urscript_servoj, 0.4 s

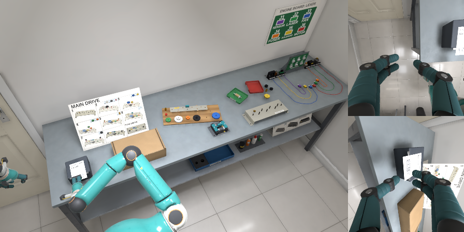R joints 153 20 -86 106 70 -97 119, 461 142 117, 78 0 -62, 62 0 78, 26, tips 0 -22 145, 12 21 147, -12 21 147. L joints 138 96 -69 92 -77 108 -67, 517 395 217, 23 0 -97, -11 -99 -3, 30, tips 0 24 145, 12 -23 146, -12 -23 147. Torso joints 297. Base. Camera -277 -54 1345, 60 -26 -76, -39 -92 1
servoj([2.6723, 0.3490, -1.5047, 1.8574, 1.2137, -1.6858, 2.0709]) # right
rq_move(203) # right
set_thumb([0.000, -0.022, 0.145]) # right
set_index([0.012, 0.021, 0.147]) # right
set_middle([-0.012, 0.021, 0.147]) # right
servoj([2.3999, 1.6815, -1.2034, 1.6094, -1.3511, 1.8836, -1.1670]) # left
rq_move(194) # left
set_thumb([0.000, 0.024, 0.145]) # left
set_index([0.012, -0.023, 0.146]) # left
set_middle([-0.012, -0.023, 0.147]) # left
set_torso([0.297])
set_base([0.000, 0.000, 0.0000])

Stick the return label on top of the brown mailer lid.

servoj([2.6544, 0.3420, -1.5196, 1.8298, 1.1933, -1.6723, 2.0582]) # right
rq_move(202) # right
servoj([2.3997, 1.6808, -1.2036, 1.6083, -1.3511, 1.8830, -1.1676]) # left
rq_move(195) # left
set_thumb([0.000, 0.024, 0.146]) # left
set_index([0.012, -0.024, 0.147]) # left
